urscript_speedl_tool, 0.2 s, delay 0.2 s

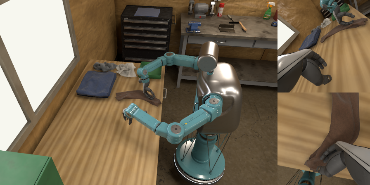R 121 1118 1287, 68 46 -57, -36 89 30, 22, tips 15 29 124, 21 65 125, 4 65 125. L -65 1076 993, 0 100 0, 44 0 -90, 31, tips 15 -24 124, 21 -70 125, 4 -70 125. Base. Camera 1979, 0 64 77, 100 -1 0

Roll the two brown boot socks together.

speedl(in_tool([0.002, -0.006, -0.021, -0.14, 0.01, -0.02]), a=5) # right
rq_move(191) # right
set_thumb([0.000, 0.000, 0.000]) # right
set_index([0.000, 0.000, 0.000]) # right
set_middle([0.000, 0.000, 0.000]) # right
speedl(in_tool([0.000, 0.000, 0.000, 0.00, 0.00, 0.00]), a=5) # left
rq_move(172) # left
set_thumb([0.000, 0.000, 0.000]) # left
set_index([0.000, 0.000, 0.000]) # left
set_middle([0.000, 0.000, 0.000]) # left
set_base([0.000, 0.000, 0.00])
